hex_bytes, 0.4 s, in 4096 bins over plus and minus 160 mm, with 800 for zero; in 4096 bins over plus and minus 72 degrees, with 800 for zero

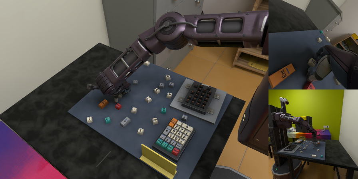R -100 651 580, 0 100 0, 31 0 95, 21, tips 13 16 91, 14 63 92, 5 37 63, -8 33 56, -18 33 50. Base. Camera 665, -5 72 69, 100 6 0

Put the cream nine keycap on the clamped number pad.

7FB7FE827800800800BCF800800800800800800800800800800800800800800800800800800
